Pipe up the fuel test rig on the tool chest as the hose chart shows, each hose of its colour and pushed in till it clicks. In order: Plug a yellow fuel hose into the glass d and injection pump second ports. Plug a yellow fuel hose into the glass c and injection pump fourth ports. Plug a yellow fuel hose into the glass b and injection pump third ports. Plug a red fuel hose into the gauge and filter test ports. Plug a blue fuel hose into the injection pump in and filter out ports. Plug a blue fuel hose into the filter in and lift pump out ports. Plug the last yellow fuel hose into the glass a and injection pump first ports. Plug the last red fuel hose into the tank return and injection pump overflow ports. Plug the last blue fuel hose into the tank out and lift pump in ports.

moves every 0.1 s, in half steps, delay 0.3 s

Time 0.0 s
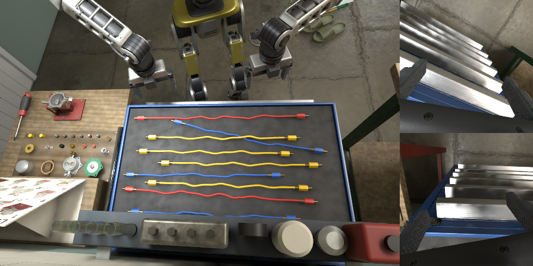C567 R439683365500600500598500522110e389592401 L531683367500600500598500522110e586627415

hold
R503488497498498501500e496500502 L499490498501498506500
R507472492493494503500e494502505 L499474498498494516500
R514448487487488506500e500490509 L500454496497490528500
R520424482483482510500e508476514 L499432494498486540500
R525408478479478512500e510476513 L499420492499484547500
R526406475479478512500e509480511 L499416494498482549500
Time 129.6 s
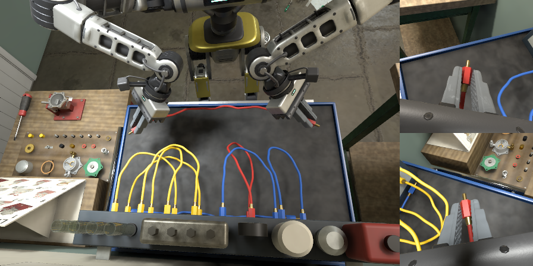C567 R435654317443569456446508584014e404592368 L553654315561567457442500418015e580593363

R600490420490446487500e516514477 L512488415498558501500
R604500418489444485500e515522471 L514500415500560500500
R605504417489444485500e516528468 L514504415500560500500
R604508420487446486500e519534465 L513508417500560500500
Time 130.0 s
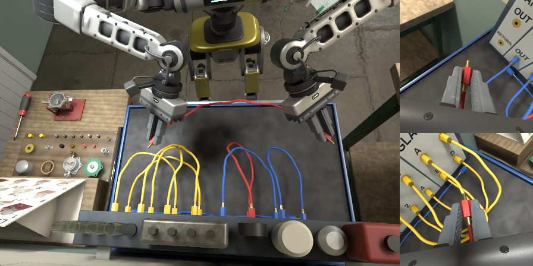C567 R454644302467570436422517560014e408589368 L556644299541567438416500445015e591591370

R599516422490450487500e521538464 L512514420498558501500
R579536436491458489500 L508534431498546501500
R554558449494470492500 L506560445498530501500
R527582464 L501582458500516500500
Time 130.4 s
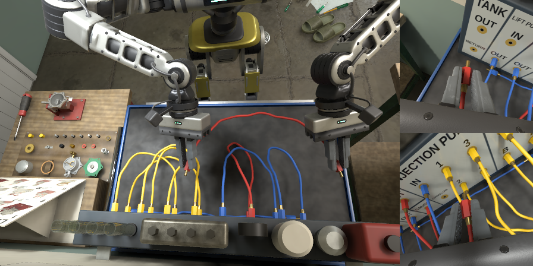C567 R476645285502566425407529523014e413594362 L559645281511567426401501486015e601598373

R510594474499496498500 L499594468
R512588479 L496590471e480536470
R519570478 L496574471e476528471
R528546474 L497546473
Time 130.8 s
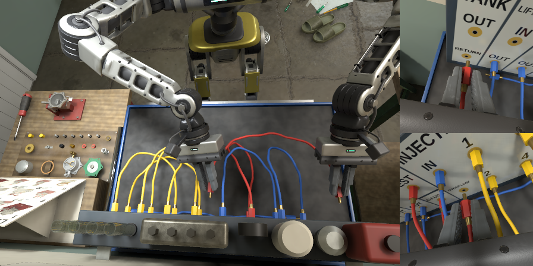C567 R486658274518563424406533506014e417604354 L560658270496566425400501506015e603607370

R529526472 L499524478
R522512475 L501508487
R511504482
R505500491
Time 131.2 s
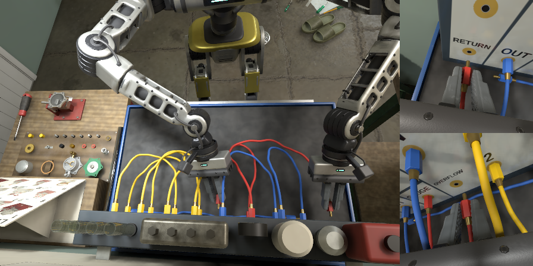C567 R491671269518563424406534505014e423613349 L559671264496566425400500506015e598614364

hold
hold
hold
hold
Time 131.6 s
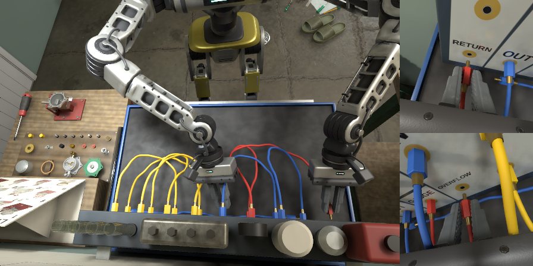C567 R493672266518563424406534506014e427615347 L559672263496566425400500506015e597615363

R500500491499498498500 L500502489
R500500480 L500502480
R497500475 L498502477
R500500476 L498502477
R500500485 L500500485
hold
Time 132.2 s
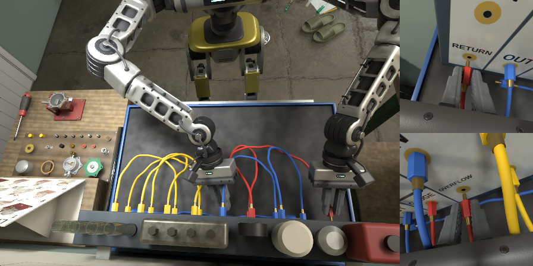C567 R493672264519562424406534505014e428615347 L559672261496566425400500505015e596615362

hold
hold
hold
R498500481 L501502487
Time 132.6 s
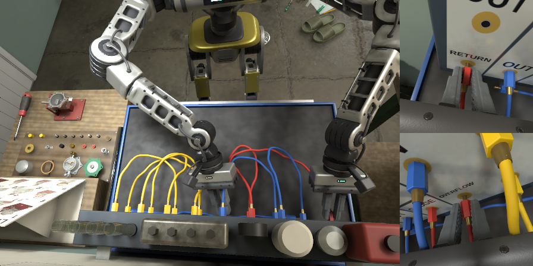C567 R493672262519562424406534505014e429616347 L559672258496567426400500506015e594616360

R499500474e516498497 L499502478
R498502472 L499502474
R498502470 L500502471
R498502470
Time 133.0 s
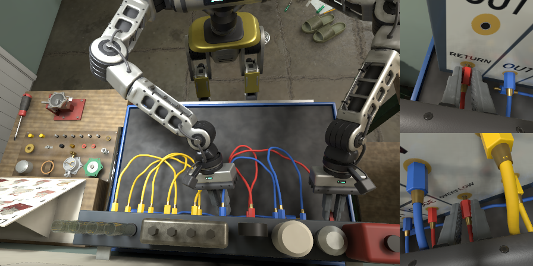C567 R493672262519562424406534505014e429616347 L559672258496567426400500506015e593617360

R497502475
R500502489 L501502488
R500502496 L501502497496500502500
R499502498 L502502499
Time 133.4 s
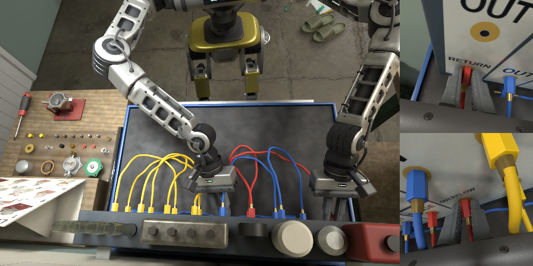C567 R493672260519563424406535505014e431616346 L559672256496568426400500505015e591617359

hold
hold
R500500500500500500500
hold
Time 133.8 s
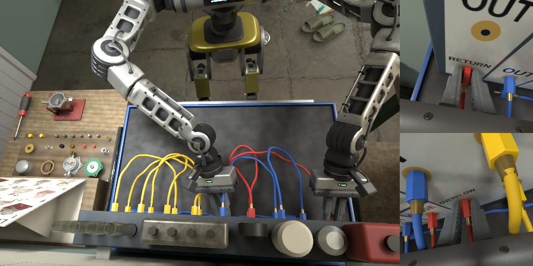C567 R493672260519562424406535505014e430616346 L559672256496567426400500506015e593617359

hold
hold
R500500500500500500510 L501502497500500500510
hold
hold
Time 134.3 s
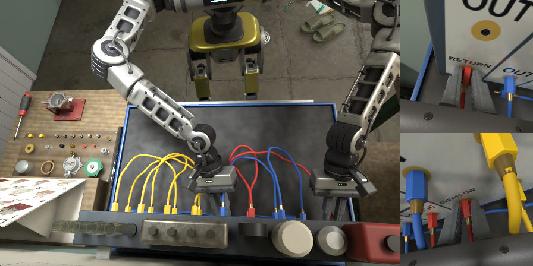C567 R493672260519562423406535505014e430616346 L559672256496567425400500506015e593617359

hold
hold
hold
hold
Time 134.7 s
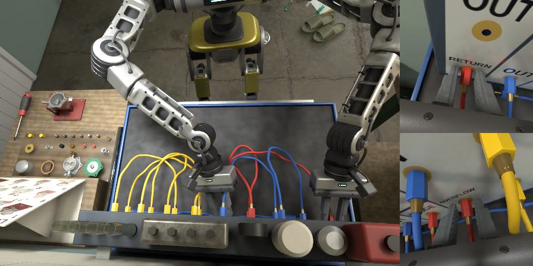C567 R493672260519561423407535505024e430616347 L559672256496567425400500506025e593617359

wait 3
R498494505503498501500 L501490506
R494482516 L503480516
R483462530501498502500 L503472525
R472446541 L501472526
R469428543 L499478518
R471420537 L500486511500498500500
